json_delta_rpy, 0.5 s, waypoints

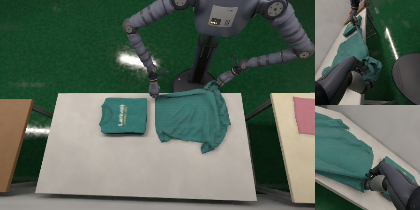R 404 -319 852, 12 11 -99, 97 20 14, 0, tips 16 45 125, 21 57 127, 3 48 126, -13 47 122, -28 48 109. L 203 142 853, 1 0 -100, -50 86 0, 27, tips 16 -28 124, 20 -69 127, 3 -70 126, -13 -70 123, -29 -74 110. Base. Camera 909 -145 2107, -32 -12 -94, -19 98 -6

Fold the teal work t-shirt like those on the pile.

{"right": {"position": {"x": 0.2, "y": 0.3, "z": -0.1}, "rotation": {"roll": 0.1, "pitch": 0.0, "yaw": 0.0}, "thumb": {"thumb_x": 4.8, "thumb_y": 37.9, "thumb_z": -22.6}, "index": {"index_x": -2.8, "index_y": -26.7, "index_z": -11.9}, "middle": {"middle_x": 2.6, "middle_y": -11.9, "middle_z": -7.0}}, "left": {"position": {"x": 0.3, "y": -0.4, "z": -0.3}, "grip": 0.47, "thumb": {"thumb_x": -1.0, "thumb_y": 12.0, "thumb_z": 0.0}, "index": {"index_x": 0.6, "index_y": -7.8, "index_z": -1.3}, "middle": {"middle_x": 1.5, "middle_y": -6.9, "middle_z": -0.5}, "ring": {"ring_x": 1.0, "ring_y": -7.0, "ring_z": -1.0}, "little": {"little_x": 1.0, "little_y": -6.0, "little_z": -1.0}}}
